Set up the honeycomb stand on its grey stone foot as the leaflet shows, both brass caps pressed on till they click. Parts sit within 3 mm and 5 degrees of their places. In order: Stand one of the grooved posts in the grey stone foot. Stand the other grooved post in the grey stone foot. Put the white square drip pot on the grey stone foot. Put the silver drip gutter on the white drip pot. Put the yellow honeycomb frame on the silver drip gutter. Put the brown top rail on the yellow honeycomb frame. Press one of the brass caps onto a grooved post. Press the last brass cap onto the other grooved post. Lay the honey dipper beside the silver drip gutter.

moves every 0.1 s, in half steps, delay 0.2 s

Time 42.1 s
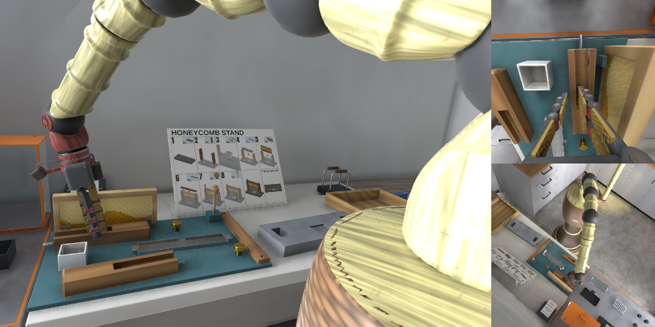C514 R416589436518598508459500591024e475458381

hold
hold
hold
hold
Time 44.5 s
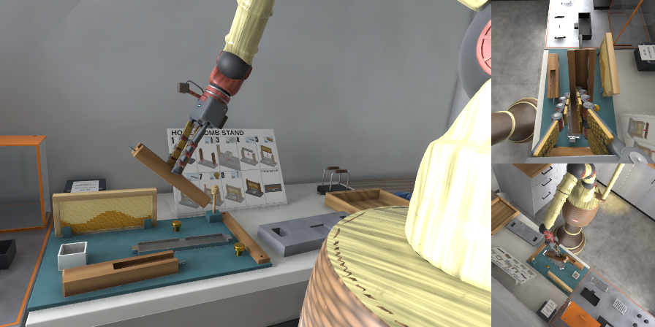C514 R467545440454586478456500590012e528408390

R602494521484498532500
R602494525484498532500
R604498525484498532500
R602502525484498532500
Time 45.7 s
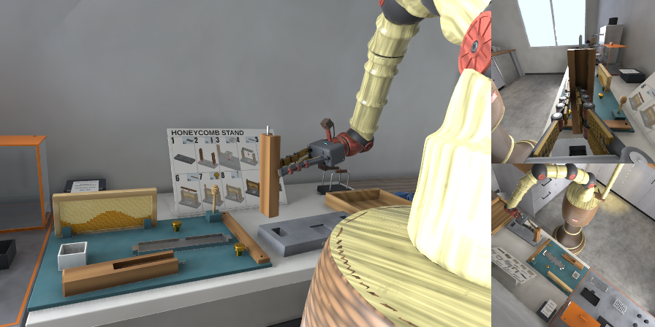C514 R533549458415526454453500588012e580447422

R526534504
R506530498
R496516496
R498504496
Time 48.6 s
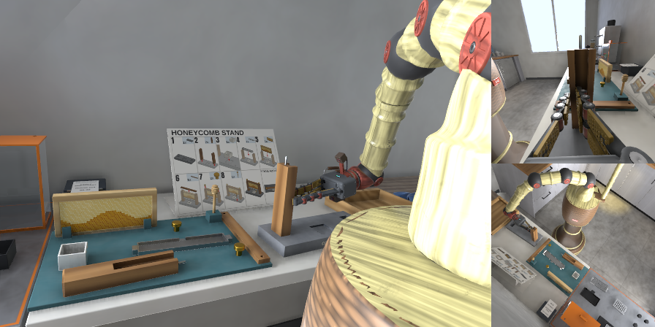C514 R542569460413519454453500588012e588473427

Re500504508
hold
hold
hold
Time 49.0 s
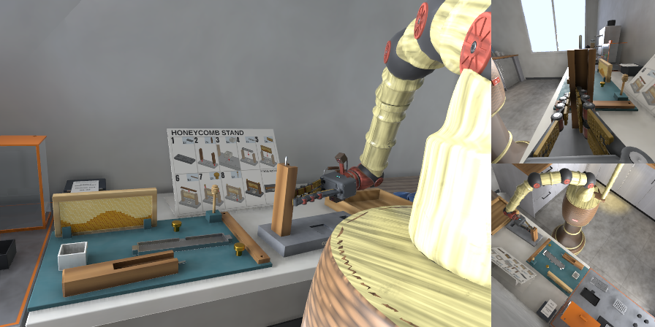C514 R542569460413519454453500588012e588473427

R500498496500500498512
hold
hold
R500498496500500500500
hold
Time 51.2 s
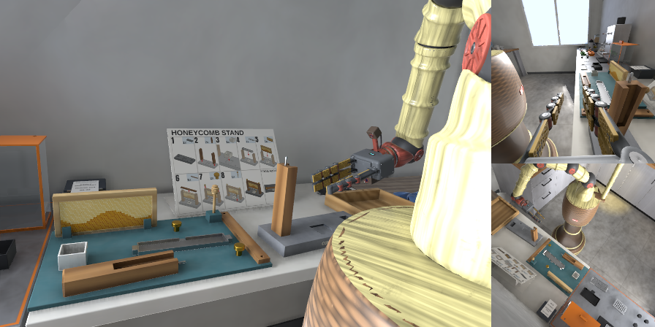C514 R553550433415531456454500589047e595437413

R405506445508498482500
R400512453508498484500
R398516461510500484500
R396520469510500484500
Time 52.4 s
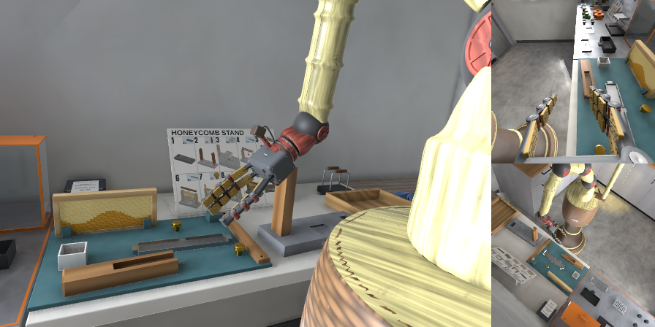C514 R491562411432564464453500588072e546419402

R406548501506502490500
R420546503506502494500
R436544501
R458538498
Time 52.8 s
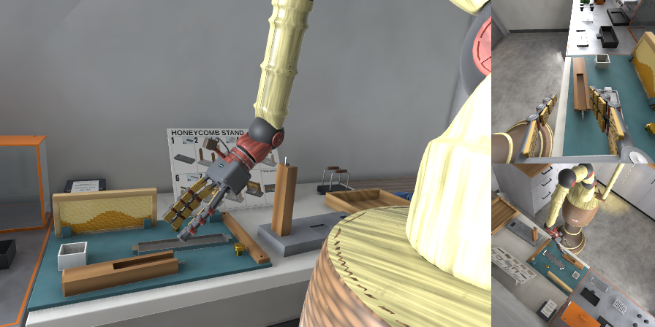C514 R470572412438571467453501588072e529424400

R478532496
R494518496
hold
R500498498
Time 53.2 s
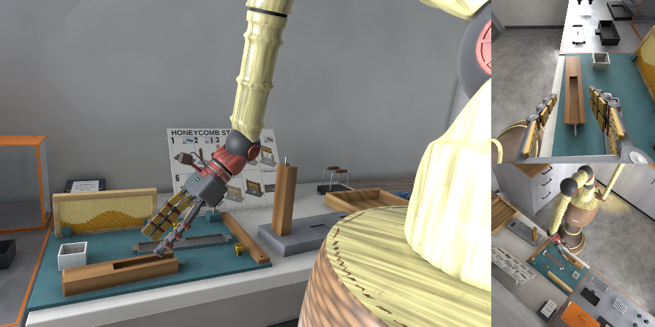C514 R460581412439572468453500588072e521432401

hold
hold
hold
R502498500
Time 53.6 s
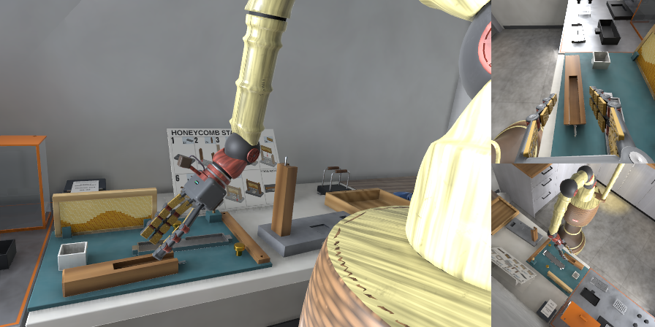C514 R460581412439572468453499588072e520433402

hold
hold
hold
R498508496
R492520496498500498500
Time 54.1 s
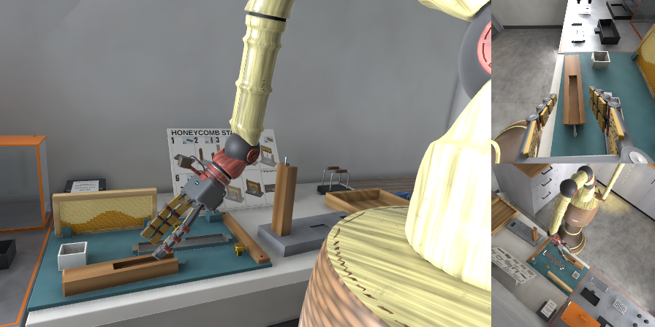C514 R460582412439572468454499589072e520433402

R488532494
R486534494500500500500
R490532490
R494520492
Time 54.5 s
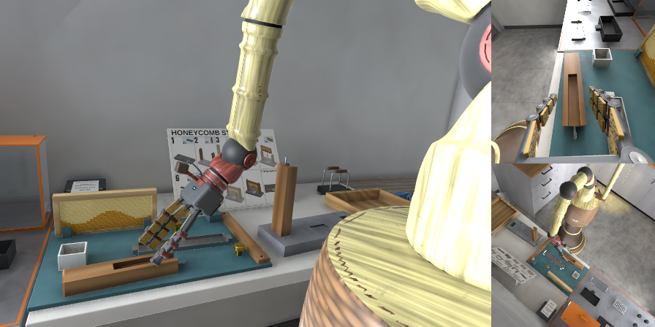C514 R459586412439572467453501589072e518437403

R498510494
hold
hold
R502496498500500500460
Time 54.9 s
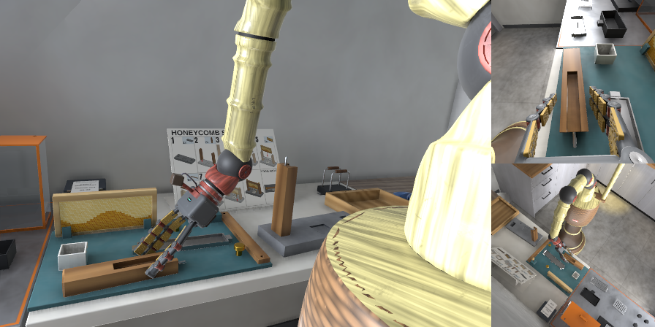C514 R457591410439572467453501588072e516441404

R502496498500500500460
R500496500500500500460
hold
R502496498500500500460
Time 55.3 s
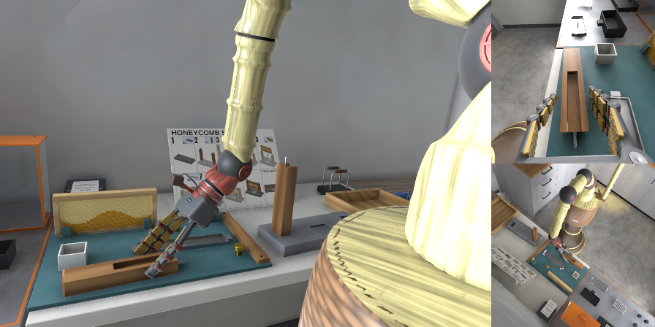C514 R457591410439572468453501588070e516441404

R502498498500500500460
R502498498500500500460
R502498498500500500490
R500498498500500500490
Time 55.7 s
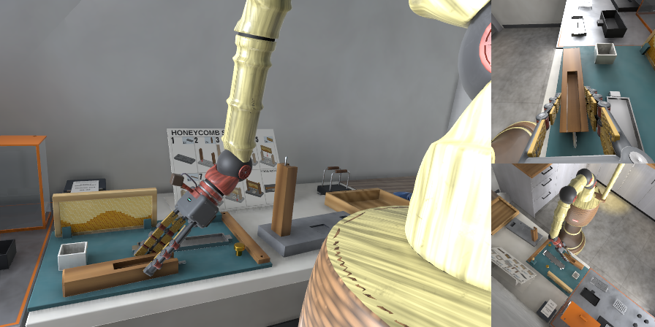C514 R457591410439572467453501588050e516441404

R500498498500500500490
hold
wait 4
R502480498
R504458498
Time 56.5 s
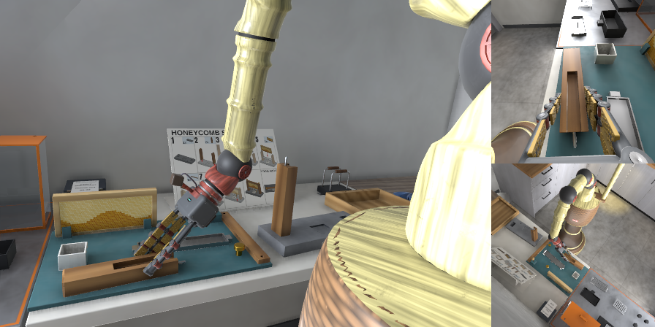C514 R457591410439572467453501588049e516441404

R512436500502500500500
R530424500502500498500
R554420503504500492500
R574422505506498488500
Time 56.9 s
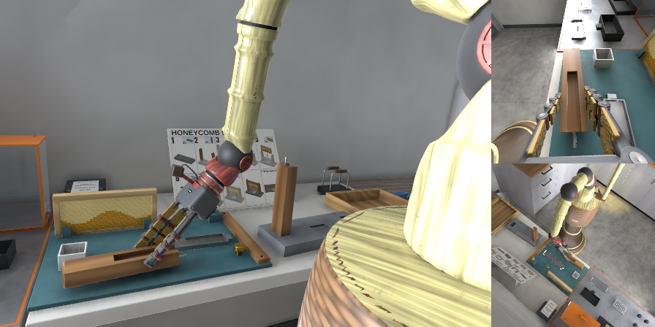C514 R458585410440573468454500589049e518435401

R588430507508498482500
R594438511510498478500
R596444513512500474500
R598446513512500474500
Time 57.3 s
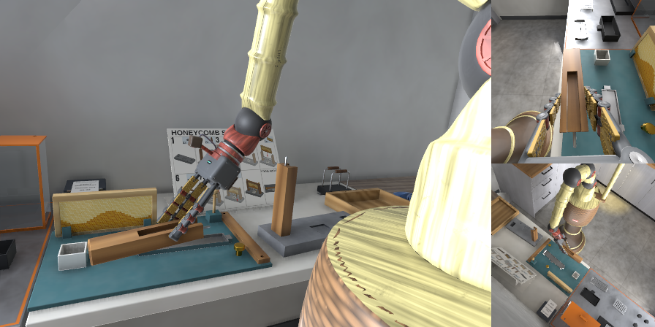C514 R472569411446580472454500589049e528417394

R598450515512498474500
R600452517512498474500
R602454521514500472500
R602454525514500472500
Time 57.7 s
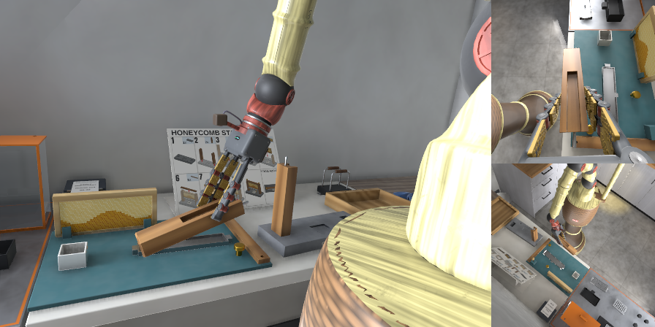C514 R492558414462590480453500588049e538402384

R602456527514498472500
R600460531514498472500
R600462537514500472500
R600462539514500470500
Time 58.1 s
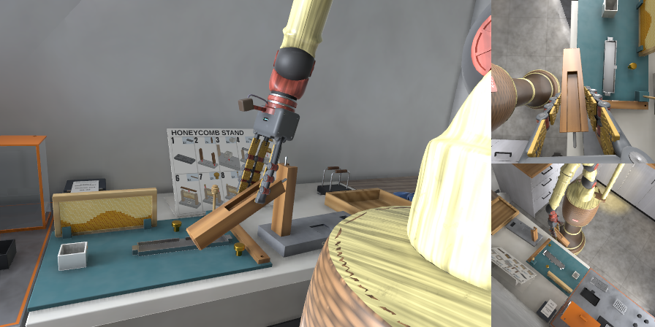C514 R514549419480597489453500588049e546392375

R600462545516500470500
R598466547516500470500
R595470555516500470500
R591472561516500470500
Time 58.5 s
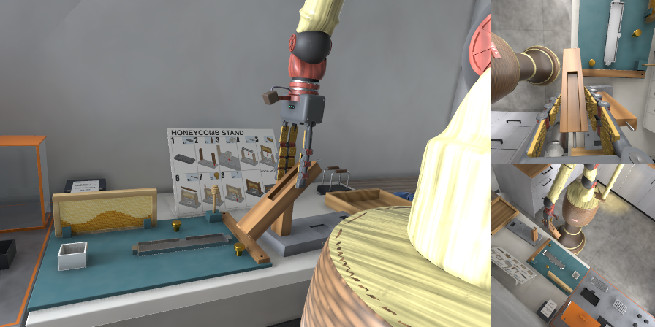C514 R534542428500600500453500588049e551387369

R587474567516500470500
R585478569516498470500
R581482575516498468500
R577486579516500468500
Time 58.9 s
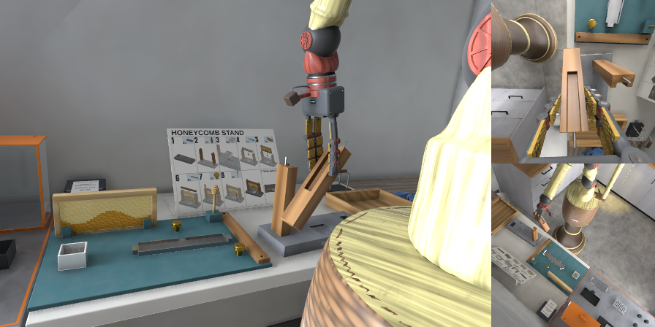C514 R554537440520597511453500588049e554387369

R571490585518500468500
R567498589518498468500
R561502593518498468500
R557508595518498470500e491556576
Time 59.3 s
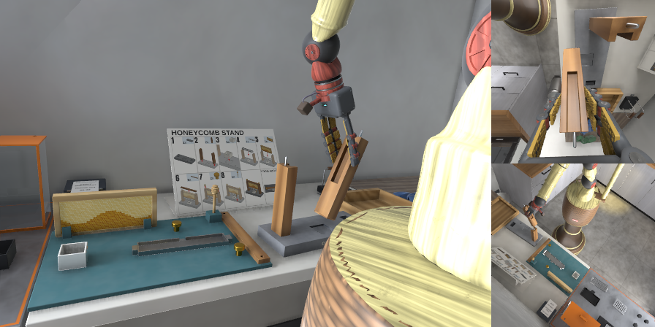C514 R570535457541589521453501588049e554392377

R549516594516498472500e489564580
R541524592514498476500e491572580
R531536578510498484500e495574572
R521540560506498492500e497564560
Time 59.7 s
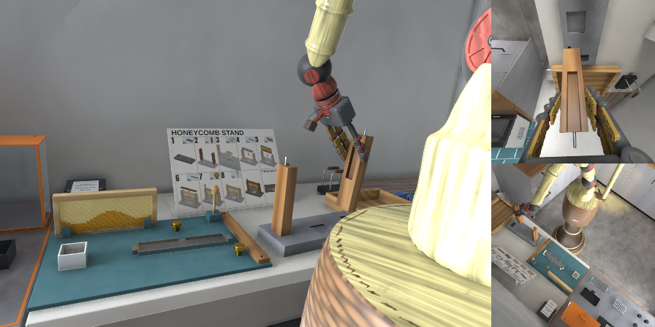C514 R583538477558576531453500588049e553403391

R512540532504498496500e498552546
R504532510
R500518498
hold
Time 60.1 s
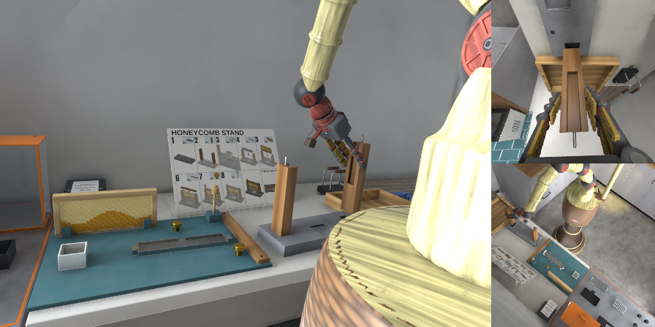C514 R588547490564569534452501588049e553415402

hold
hold
R500500496500502500500
R498504496502504498500
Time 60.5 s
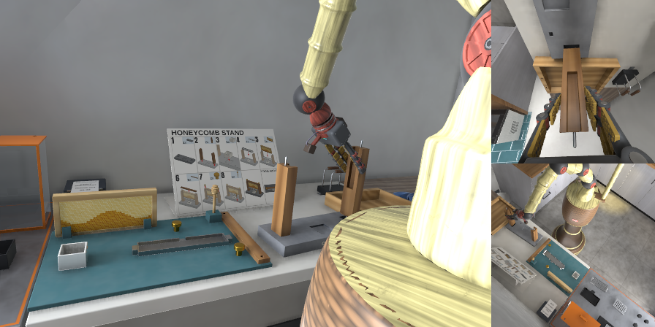C514 R588549490563569535452500588049e553417404

R498508496502504498500
R498510496
R500508496
R500506496
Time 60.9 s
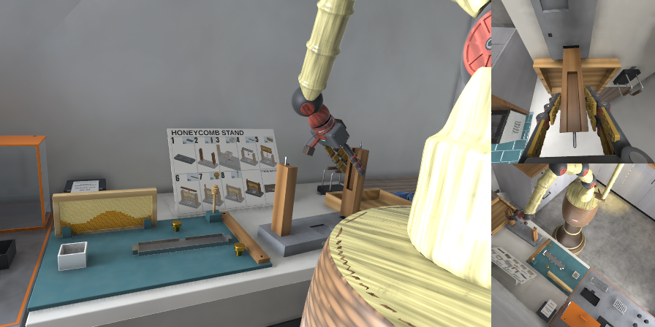C514 R588551490565569534454500589049e552418405

R500508496
R500512496
R500518498
R500520498
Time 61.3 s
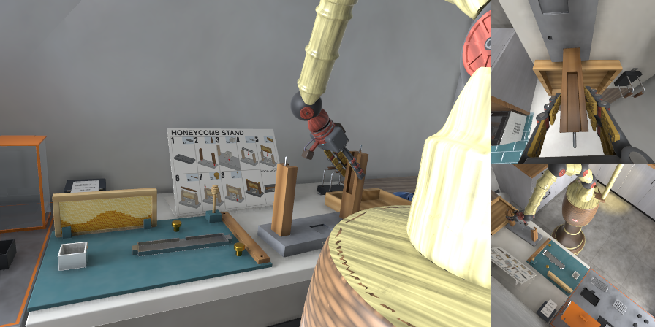C514 R587554490565569534454500589049e552420406

R500516496
R500510496
R500504496
R500502496
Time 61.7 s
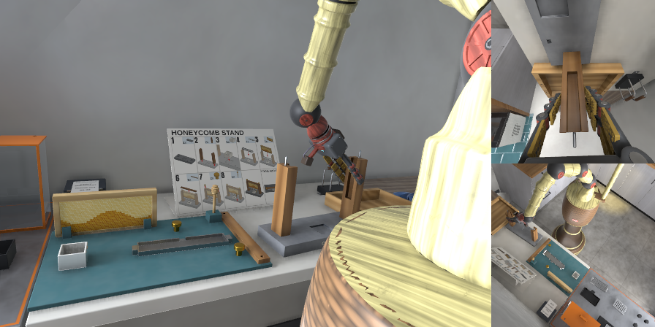C514 R588558490565568534454500589049e552423408

hold
hold
hold
R500498498500500500513
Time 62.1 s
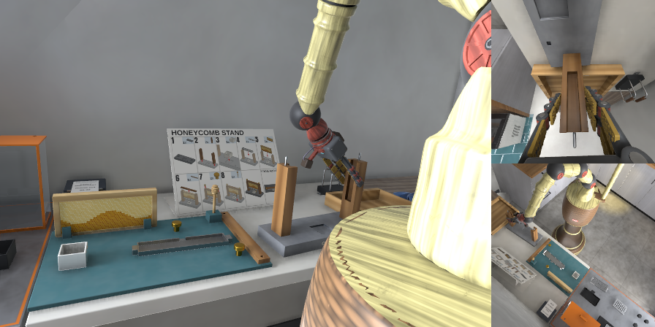C514 R588560490565568534454500589049e551424409

hold
hold
hold
hold
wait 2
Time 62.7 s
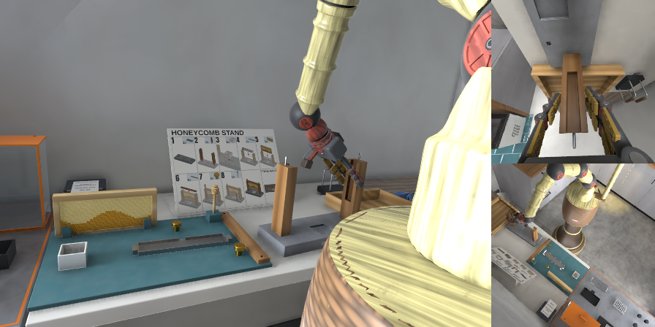C514 R587560490565568534454500589057e551425409

hold
R498490494
R496480494
R492462492
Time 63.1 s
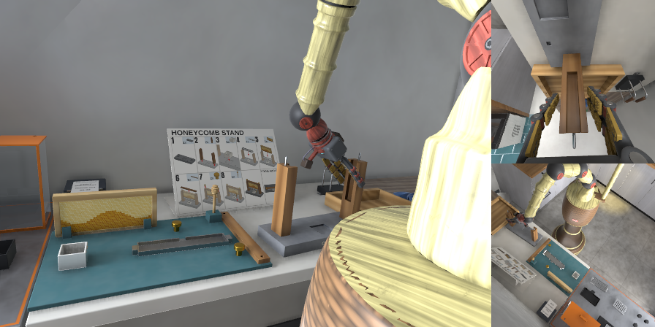C514 R587560490565568534454500589062e551425409

R486442490
R480424488
R478412486
R476408484
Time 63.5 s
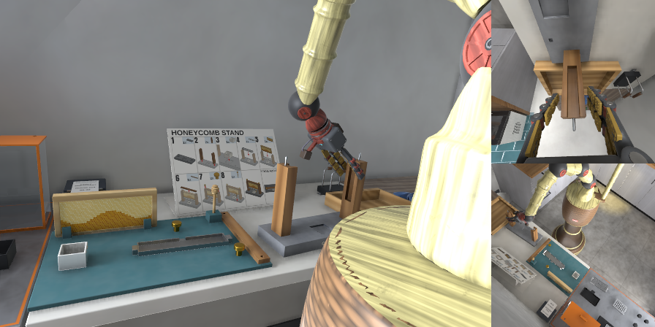C514 R585551489565568534454500589062e551419405

R476406486
R466412482500502500514
R450422474498502502500
R428438465496502506500
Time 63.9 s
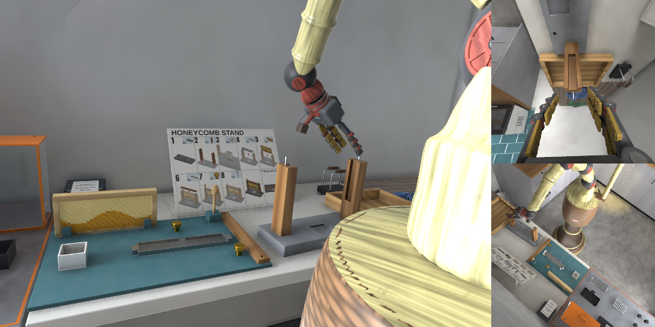C514 R580533486565568534454500589062e550407395

R410454459494502512500
R400470455490502518500
R398482453486502526500
R396494453484502530500
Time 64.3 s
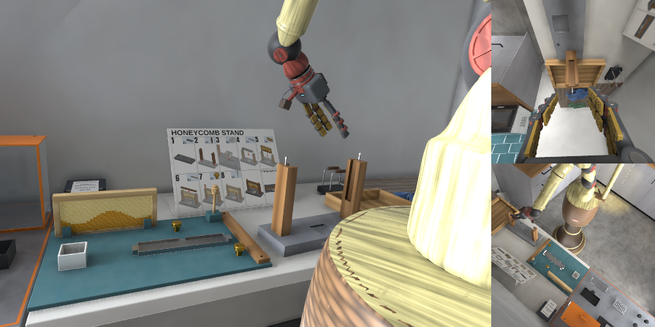C514 R564521479560573532454499589070e545399385

R394502455484502532500
R392508455484502534500
R394512453484502534500
R394516453484502534500
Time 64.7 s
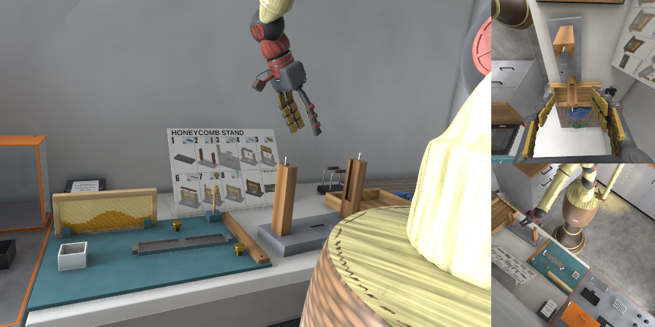C514 R542520470544587522455500589076e542394378

R394520455484502534500
R394526455484502534500
R396528455484502532500
R396530455484504532500
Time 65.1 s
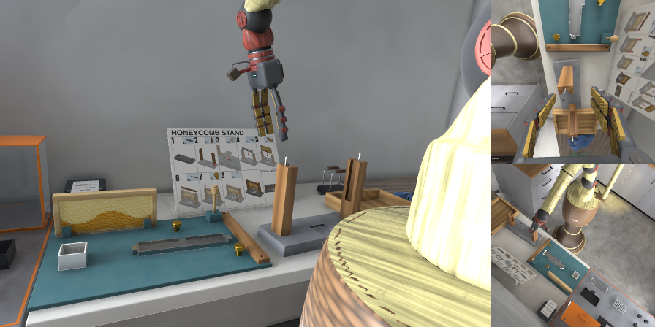C514 R520524461523597512456500590076e539393376

R396532455484504534500
R398536455486502534500
R400536455486502532500
R400538457486502532500
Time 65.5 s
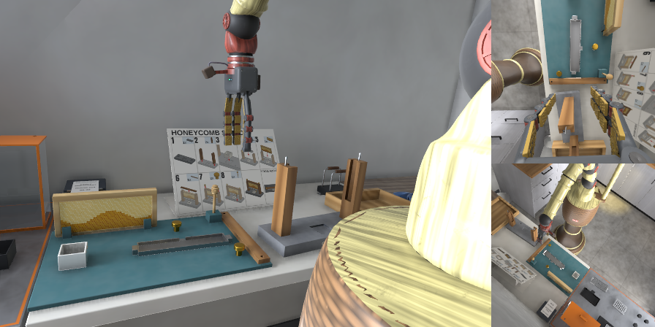C514 R498531452501600500458500591076e535396378

R400540457486502532500
R402544457488502530500
R402544457488502530500
R406546457488504530500
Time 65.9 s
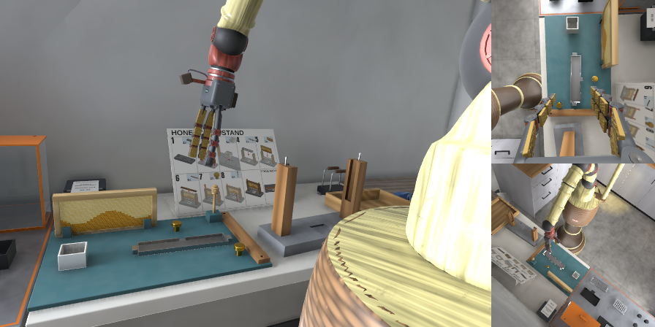C514 R477540443481598491458500591076e530400381

R406546457488504530500
R406548457488504530500
R408552457488502530500
R410554459488502530500
